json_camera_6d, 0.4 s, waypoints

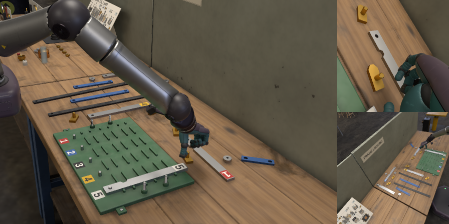R 68 130 1195, 1 91 42, 50 -37 78, 25, tips 17 19 107, 17 75 108, 6 44 75, -10 40 66, -22 39 60. Base. Camera 702, 5 -89 -45
{"arm": {"position": [0.068, 0.130, 1.195], "rotation": [-0.864, -0.207, 0.459, 0.504, -0.367, 0.782], "gripper": 0.025, "thumb": [0.017, 0.019, 0.107], "index": [0.017, 0.075, 0.108], "middle": [0.006, 0.044, 0.075], "ring": [-0.010, 0.040, 0.066], "little": [-0.022, 0.039, 0.060]}, "base": [0.000, 0.000, 0.000]}

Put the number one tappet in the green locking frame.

{"arm": {"position": [0.129, 0.119, 1.241], "rotation": [-0.489, -0.415, 0.767, 0.871, -0.184, 0.456], "gripper": 0.025, "thumb": [0.017, 0.020, 0.107], "index": [0.017, 0.075, 0.108], "middle": [0.006, 0.044, 0.075], "ring": [-0.010, 0.040, 0.065], "little": [-0.022, 0.039, 0.060]}, "base": [0.000, 0.000, 0.000]}
